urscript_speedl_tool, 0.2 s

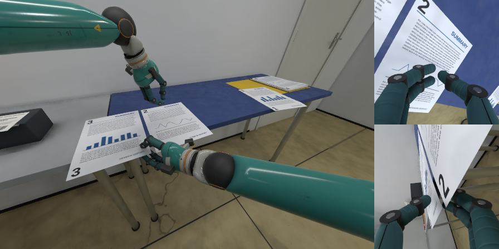R -125 287 271, -83 27 48, 24 96 -12, 17, tips 0 -18 145, 12 17 146, -12 17 147. L -101 193 449, 24 90 36, 48 -43 77, 3, tips 0 11 145, 12 -10 147, -12 -10 147. Base. Head 0 35. Camera 1038, 0 57 82, 100 0 0

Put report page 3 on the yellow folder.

speedl(in_tool([0.000, 0.000, 0.000, 0.00, 0.00, 0.00]), a=5) # right
rq_move(238) # right
set_thumb([0.000, 0.024, 0.000]) # right
set_index([0.000, -0.025, 0.000]) # right
set_middle([0.000, -0.024, 0.000]) # right
speedl(in_tool([0.000, 0.000, 0.000, 0.00, 0.00, 0.00]), a=5) # left
rq_move(248) # left
set_thumb([0.000, 0.000, 0.000]) # left
set_index([0.000, 0.000, 0.000]) # left
set_middle([0.000, 0.000, 0.000]) # left
set_base([0.000, 0.000, 0.00])
set_head([0.00, 0.00])
